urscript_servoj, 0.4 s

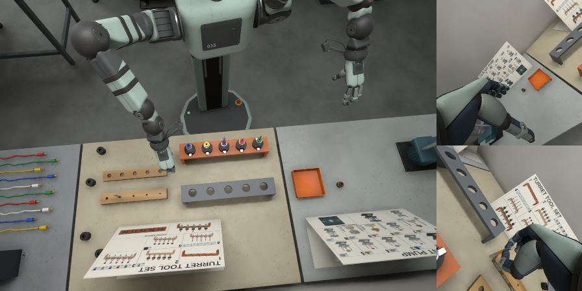R joints 140 34 8 119 15 17 -29, 502 -281 166, 0 0 -100, 100 3 0, 0, tips 15 30 90, 16 44 92, 6 37 57, -9 35 50. L joints 156 -14 -59 124 -56 -11 -15, 429 345 355, 0 0 -100, -100 0 0, 81, tips 13 10 103, 18 -89 104, 3 -89 105, -11 -90 102. Torso joints 760. Base. Camera 785 -162 1087, -33 7 -94, 23 97 0
servoj([2.4384, 0.5941, 0.1372, 2.0754, 0.2557, 0.3041, -0.5038]) # right
rq_move(255) # right
set_thumb([0.015, 0.030, 0.090]) # right
set_index([0.016, 0.044, 0.092]) # right
set_middle([0.006, 0.037, 0.057]) # right
set_ring([-0.009, 0.035, 0.050]) # right
servoj([2.7153, -0.2513, -1.0294, 2.1608, -0.9776, -0.1906, -0.2626]) # left
rq_move(0) # left
set_thumb([0.013, 0.010, 0.103]) # left
set_index([0.018, -0.089, 0.104]) # left
set_middle([0.003, -0.089, 0.105]) # left
set_ring([-0.011, -0.090, 0.102]) # left
set_torso([0.760])
set_base([0.000, 0.000, 0.0000])

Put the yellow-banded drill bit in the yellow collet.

servoj([2.5520, 0.3806, 0.3409, 2.2990, 0.3928, 0.3356, -0.2054]) # right
rq_move(254) # right
set_thumb([0.015, 0.033, 0.089]) # right
set_index([0.017, 0.041, 0.090]) # right
set_base([0.000, 0.000, -0.0001])
